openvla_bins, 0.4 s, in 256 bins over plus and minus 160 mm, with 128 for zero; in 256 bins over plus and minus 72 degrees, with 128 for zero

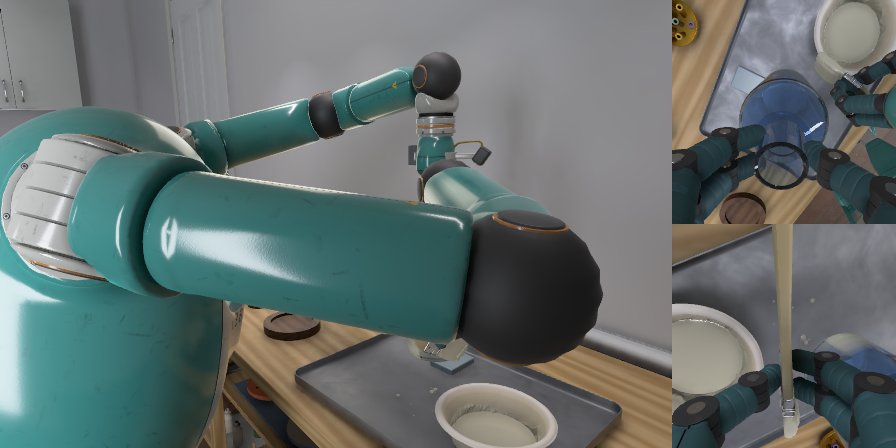R 150 163 687, 5 89 46, -36 -41 84, 1, tips 0 -8 145, 12 11 146, -12 11 146. L 159 7 759, 3 98 21, -46 20 -86, 26, tips 0 22 146, 12 -21 146, -12 -22 146. Base. Camera 447, -3 -98 -21

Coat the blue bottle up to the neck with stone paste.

116 163 157 134 125 87 0 128 128 128 128 128 128 128 128 128 128 128 128 128 128 128 23 128 128 128 128 128 128 128 128 128 128 128 128
